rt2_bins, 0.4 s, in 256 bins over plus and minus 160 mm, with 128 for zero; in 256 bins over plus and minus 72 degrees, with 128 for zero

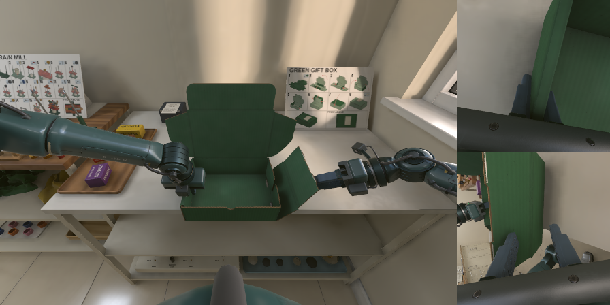R 445 -239 97, 22 81 -55, 28 -59 -76, 44. L 484 124 22, 33 1 -94, 0 -100 -1, 9. Base. Head 0 39. Camera 114 0 479, 78 0 -63, 0 -100 0

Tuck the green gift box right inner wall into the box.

0 150 160 133 127 128 128 114 128 128 128 128 128 128 255 128 128 128 128 128
